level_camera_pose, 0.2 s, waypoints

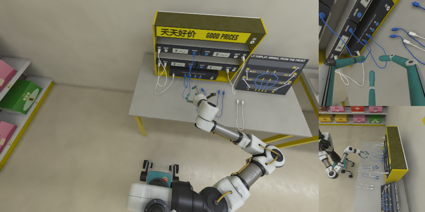R 232 768 500, -3 63 78, 3 78 -63, 42, tips 0 -27 199, 24 14 199, -23 14 199. Base. Camera 960, 0 89 46, 100 0 0
R558692375497563578503578437042t500500500i500500500m500500500 B500500500

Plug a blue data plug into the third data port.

B494445500
